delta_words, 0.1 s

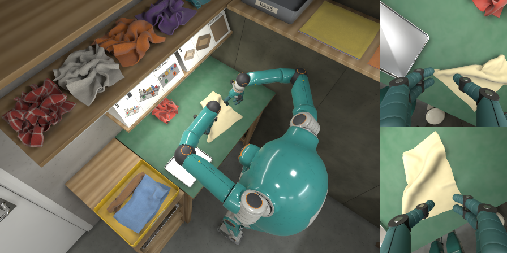R 266 1296 935, -10 99 9, 94 6 34, 35, tips 0 -27 146, 12 25 147, -12 26 147. L 105 1290 761, -9 99 12, 12 -11 99, 36, tips 0 27 146, 12 -26 146, -12 -26 147. Base. Camera 1422, 1 86 51, 100 -1 0

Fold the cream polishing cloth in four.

R right 7 down 8 near 3 tipnear 1 cw 9 close 1t500500500i500499500m500501500 L right 5 down 9 near 2 ccw 8 tipright 1 close 1t500500500i500499500m500500500 B500500500
